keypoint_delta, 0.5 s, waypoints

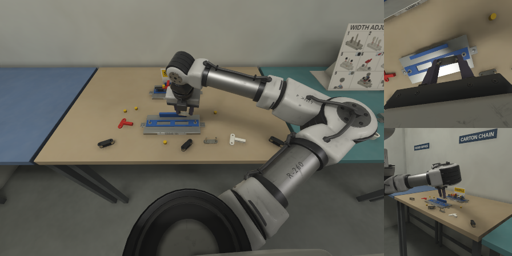R -30 430 427, -1 97 26, 99 3 -10, 43. Camera 510, 0 78 62, 100 0 0

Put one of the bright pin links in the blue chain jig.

R487537497501502490483501504
